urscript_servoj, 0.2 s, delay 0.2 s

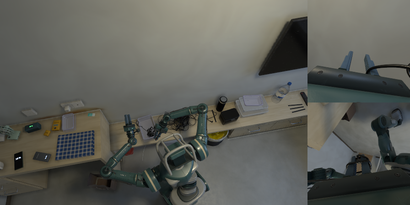R joints 104 43 -107 115 144 -47 71, 342 -6 319, -30 74 -61, -52 -66 -54, 14. L joints 102 52 -104 123 -31 -58 51, 555 124 526, 86 -31 40, 20 -51 -83, 36. Torso joints 152. Base. Camera -240 236 1998, 46 -21 -86, -52 -85 -7
servoj([1.8145, 0.7588, -1.8653, 2.0093, 2.5140, -0.8119, 1.2325]) # right
rq_move(222) # right
servoj([1.7788, 0.9009, -1.8225, 2.1392, -0.5372, -1.0168, 0.8967]) # left
rq_move(171) # left
set_torso([0.152])
set_base([0.000, 0.000, 0.0000])

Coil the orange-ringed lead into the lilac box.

servoj([1.7879, 0.7648, -1.8332, 2.0134, 2.5314, -0.8323, 1.2156]) # right
rq_move(254) # right
servoj([1.7718, 0.9026, -1.8218, 2.1360, -0.5502, -1.0069, 0.9120]) # left
rq_move(172) # left
set_base([0.000, 0.000, -0.0003])
